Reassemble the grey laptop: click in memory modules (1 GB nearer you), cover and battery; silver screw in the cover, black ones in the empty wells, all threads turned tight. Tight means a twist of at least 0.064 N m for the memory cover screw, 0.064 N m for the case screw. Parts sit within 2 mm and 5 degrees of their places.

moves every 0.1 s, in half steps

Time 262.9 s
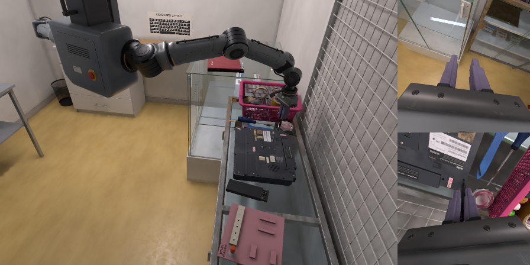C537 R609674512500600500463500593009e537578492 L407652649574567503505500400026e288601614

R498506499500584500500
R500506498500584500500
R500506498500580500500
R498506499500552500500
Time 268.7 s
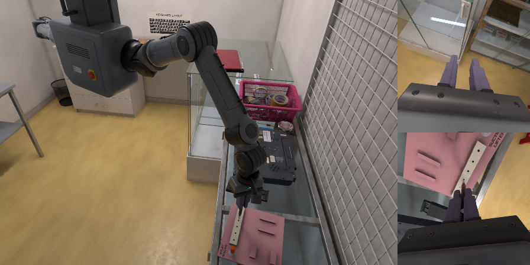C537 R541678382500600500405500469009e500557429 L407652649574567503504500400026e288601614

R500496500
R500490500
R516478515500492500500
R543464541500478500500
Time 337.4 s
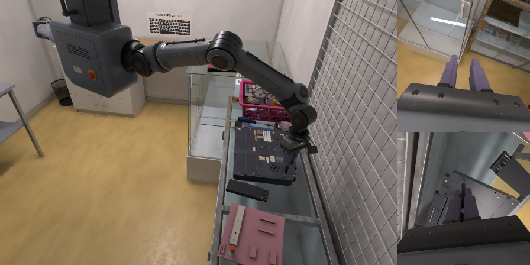C537 R593674429500600500406500465009e523570446 L407652649574567503504500400026e288601614

R500504502500612500500e499522486
R500504502500610500500
R500504500502610500500
R500504500502610500500
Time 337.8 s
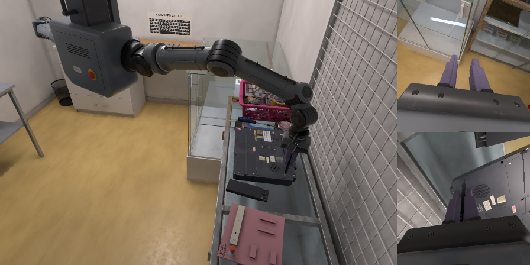C537 R593674429500600499407500537009e522575443 L407652649574567503504500400026e288600614

R498504500500610500500
R499504502500612500500
R500504500502612500500
R500504500502610500500
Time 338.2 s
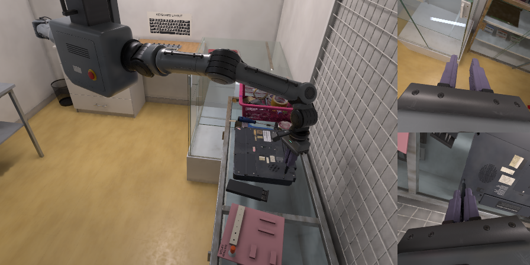C537 R593674429500600500476500597009e522581441 L407652649574567503504500400026e288600614

R499504502502610500500
R499504502502610500500
R498504500502610500500
R498504500500610502500
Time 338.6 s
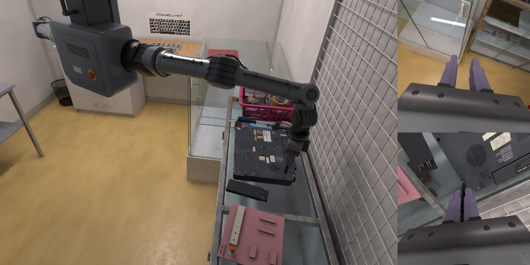C537 R593674429500600500547500588009e522585440 L407652649574567503504500400026e288600614

R498504500500602502500
R499504502500564500500
hold
R499504502502504500500
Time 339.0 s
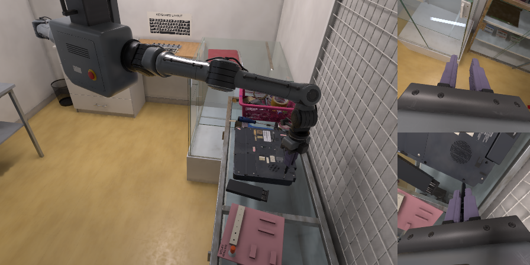C537 R593674429500600500588500547009e522587440 L407652649574567503504500400026e288600614

R499504502502502500500
hold
hold
R500500502
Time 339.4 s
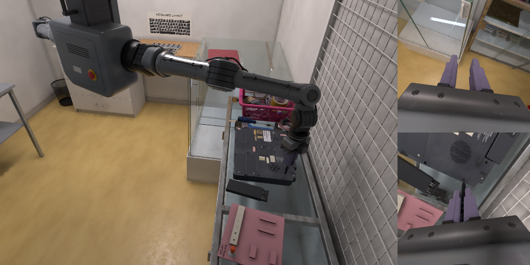C537 R593674429500600500588500547009e522587440 L407652649574567503505500400026e288600614

R500496502500492500500
R500494500500454500500
R502496500500414500500
R502500500500396500500
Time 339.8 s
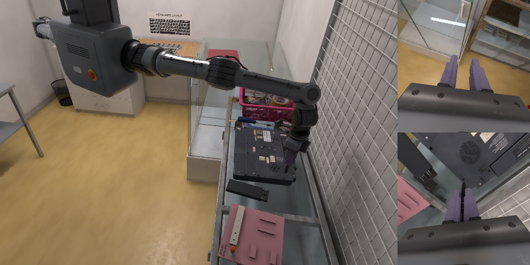C537 R594673429500600500559500581009e522586440 L407652649574567503505500400026e288600614

R500500502500392500500
R500500502500392500500
R500500500500392500500
R500500502500392500500
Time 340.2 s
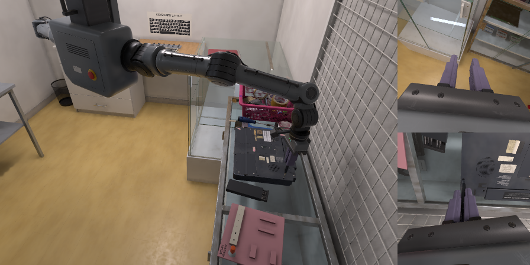C537 R593673429500600500490500600009e522582441 L407652649574567503504500400026e288600614

R500500500500392500500
R498498500500392500500
R498500500500392500500
R500500502500392498500
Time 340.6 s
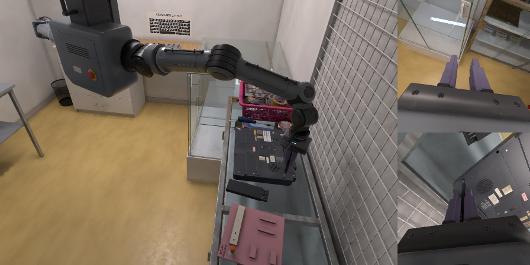C537 R593673429500600500414500551009e522577443 L407652649574567503505500400026e288600614

R500500502500392498500e499466513
R500498500500394500500
R498500500500392500500
R498500500500392500500
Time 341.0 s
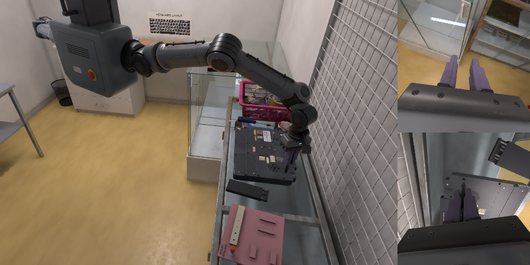C537 R593673429500600500405500470009e523571446 L407652649574567503505500400026e288601614

R500500498500392500500
R500500498500394500500
R500498498500394498500
R500500500500392498500
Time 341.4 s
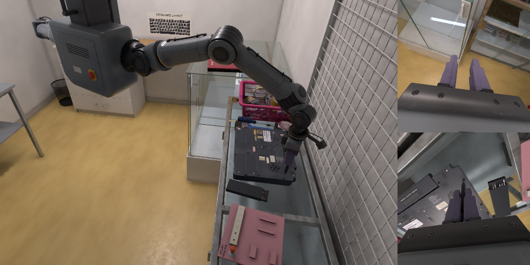C537 R593673429500600500449500414009e523566450 L407652649574567503505500400026e288601614

R500500498500392500500
R500500500500392502500
R502498500500394500500
R501500498500394500500
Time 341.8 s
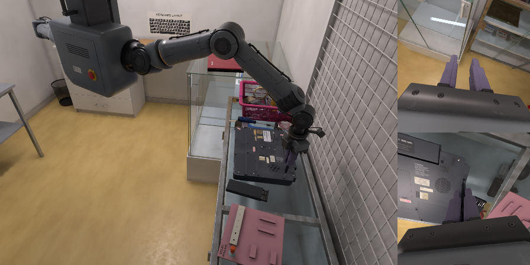C537 R593673429500600500539500408009e525564456 L407652649574567503505500400026e288601614

R500500498500392500500
R502500500502392500500
R502500500502392500500
R500500500500394500500
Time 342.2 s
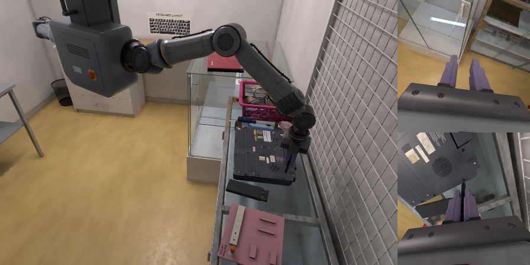C537 R593673429500600500594500467009e528565461 L407652649574567503505500400026e288601614

R500500500500400500500
R500504500500438500500
R500508500500488500500
R500506502500544500500
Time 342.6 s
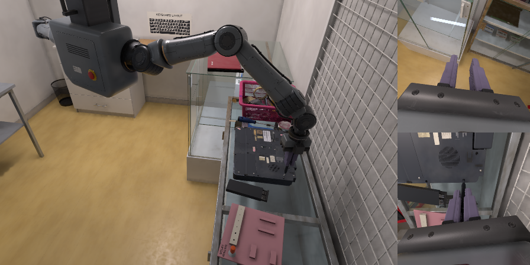C537 R593674429500600500600500497009e529566463 L407652649574567503504500400026e288601614

R498504500500588500500
R498504500502608500500
R498504500502612500500
R499504502500612500500
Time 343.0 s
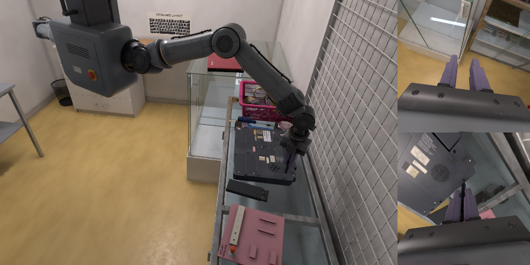C537 R593674429500600500568500427009e527565459 L407652649574567503504500400026e288601614

R497504503500612500500
R497504503500612500500
R499504502500612500500
R499504502500610500500
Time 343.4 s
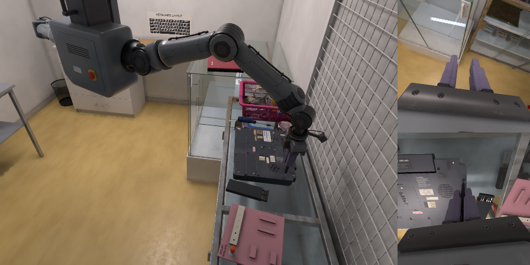C537 R593674429500600499491499400009e525565454 L407652649574567503504500400026e288601614

R499504502502612500500
R499504502502612500500
R500504502500610500500
R500504502500612500500
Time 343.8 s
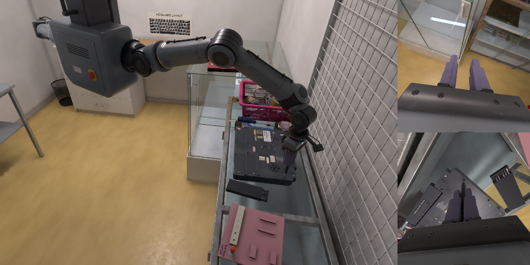C537 R593674429500600499420500440009e523568448 L407652649574567503505500400026e288601614

R499504502502612500500
R499504502502610500500
R500504502500612502500
R500504502500612502500
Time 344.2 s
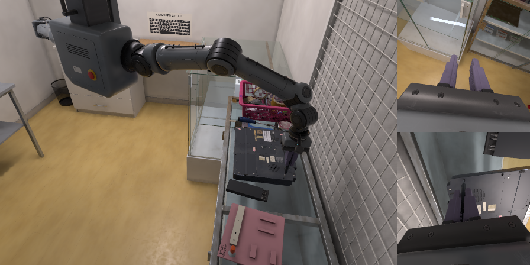C537 R593674429500600499402500519009e523574444 L407652649574567503505500400026e288601614

R499504502502612500500
R499504502502610500500
R500504502500610500500
R500504502500612500500
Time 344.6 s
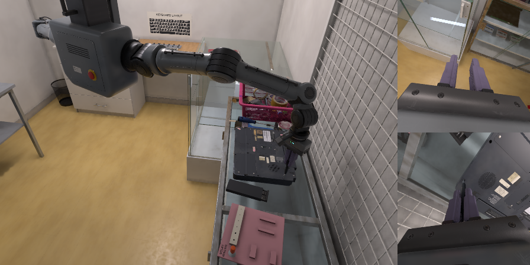C537 R593674429500600499448500586009e523580442 L407652649574567503505500400026e288601614

R500504502502612500500
R498504500502612500500
R499504502502610500500
R499504502500610500500
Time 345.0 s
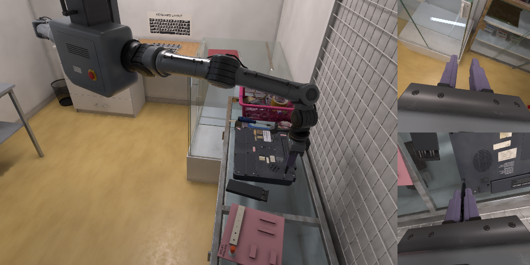C537 R593674429500600500519500598009e522584440 L407652649574567503504500400026e288601614

R499504502500612500500
R498504500502612500500
R498504500502604500500
R499504502500564500500
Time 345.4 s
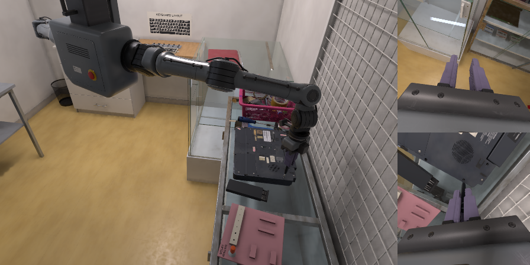C537 R593674429500600500587500549009e522587440 L407652649574567503505500400026e288601614

R499504502500522500500
hold
hold
R500500502
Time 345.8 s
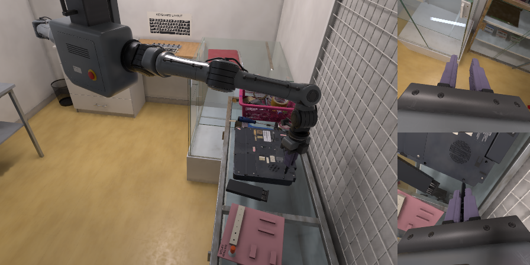C537 R593674429500600500589500545009e522587440 L407652649574567503505500400026e288601614

R500496502500494500500
R500496502500456500500
R500496500500414500500
R500498500500396502500
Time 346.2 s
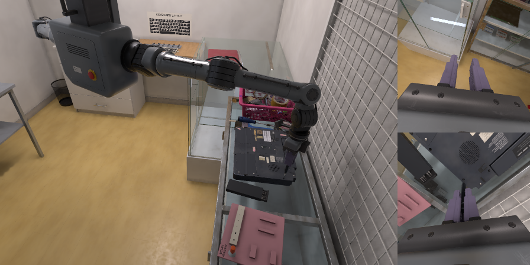C537 R593673429500600500561500579009e522586440 L407652649574567503504500400026e288601614

R500500502500392502500
R500500502500392500500
R500500500500392500500
R500500500500392500500e499472506
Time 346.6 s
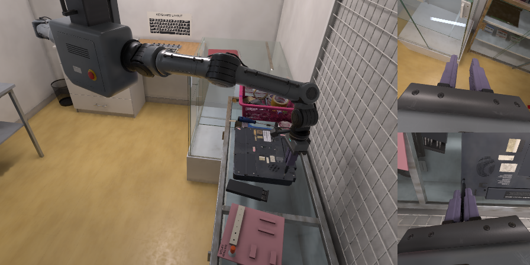C537 R594673429500600500482500598009e523583441 L407652649574567503504500400026e288601614

R500500502500392500500
R500498502500392500500
R499500502500392500500
R500500500500392500500
